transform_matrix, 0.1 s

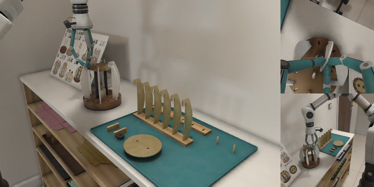R 456 163 191, 0 -2 -100, 5 100 -2, 1, tips 0 -10 199, 5 2 199, -5 2 199. Base. Camera 59 -778 478, 54 75 -39, 81 -58 -1
matrix: -0.999 0.048 -0.003 0.456 0.048 0.999 -0.019 0.163 0.002 -0.019 -1.000 0.191; gripper: 0.001; thumb: 0.000 -0.010 0.199; index: 0.005 0.002 0.199; middle: -0.005 0.002 0.199
base: 0.000 0.000 0.000

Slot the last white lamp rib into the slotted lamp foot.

matrix: -0.999 0.048 -0.003 0.455 0.048 0.999 -0.019 0.163 0.002 -0.019 -1.000 0.189; gripper: 0.002; thumb: 0.000 0.004 0.194; index: -0.003 -0.009 0.194; middle: 0.003 -0.009 0.194
